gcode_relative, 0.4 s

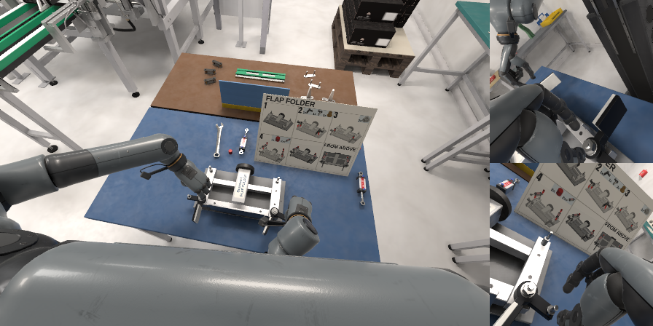R 306 -140 112, 0 -1 -100, 93 -37 0, 12, tips 16 27 124, 25 67 125, 6 43 74, -13 40 66. L 361 186 116, -2 -5 -100, 47 88 -6, 11, tips 16 -27 123, 25 -66 125, 6 -43 75, -13 -41 67. Base. Head 4 60. Camera 116 5 777, 50 3 -87, 7 -100 0

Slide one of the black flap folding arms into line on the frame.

T1 G91 G1 X-2.1 Y0.6 Z-26.8 A0.5 B0.0 C0.0 S11.6
T2 G91 G1 X0.0 Y0.0 Z0.0 A0.0 B0.0 C0.0 S11.9
